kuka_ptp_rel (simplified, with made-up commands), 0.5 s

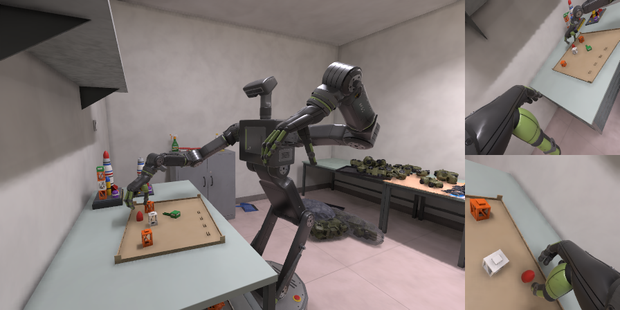R joints 55 24 -45 66 41 -63 14, 660 -187 82, 0 1 -100, 98 22 0, 44, tips 15 17 125, 24 77 126, 6 76 125, -10 40 66, -22 40 59. L joints 104 80 -75 74 111 -90 -41, 442 501 364, 1 -1 -100, -76 65 -1, 96, tips 15 12 123, 21 -106 124, 4 -106 125, -13 -107 122, -28 -104 102. Torso joints 443. Base. Camera 873 838 459, -59 -79 -15, -80 60 0

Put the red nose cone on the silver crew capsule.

R: PTP_REL {A1 -3.13, A2 -1.92, A3 -0.49, A4 -5.25, A5 -1.40, A6 6.51, A7 -1.69}
R: GRIP(44.6)
